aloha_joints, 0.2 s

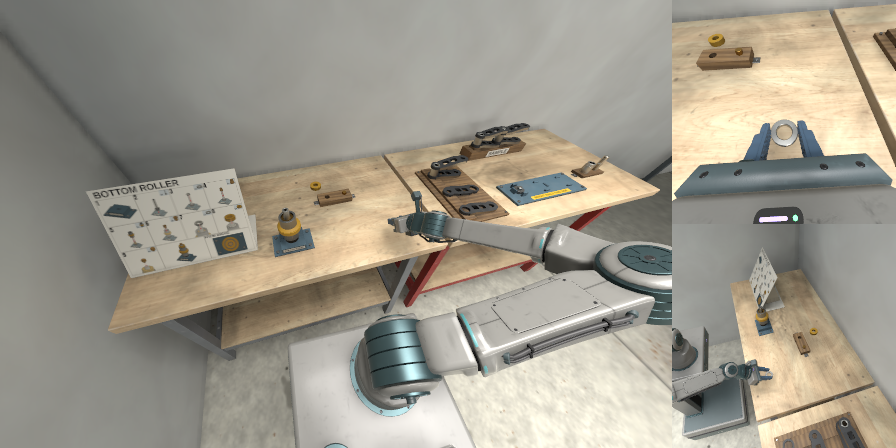R joints 98 65 73 133 48 -23 63, 501 -217 75, 74 7 -67, 10 -100 0, 38. Torso joints 540. Base. Camera 0 132 699, 64 -15 -75, -23 -97 0
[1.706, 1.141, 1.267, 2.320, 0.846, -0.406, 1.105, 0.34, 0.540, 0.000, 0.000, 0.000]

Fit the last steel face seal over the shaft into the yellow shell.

[1.666, 1.115, 1.355, 2.387, 0.887, -0.482, 1.151, 0.25, 0.541, 0.000, 0.000, 0.000]
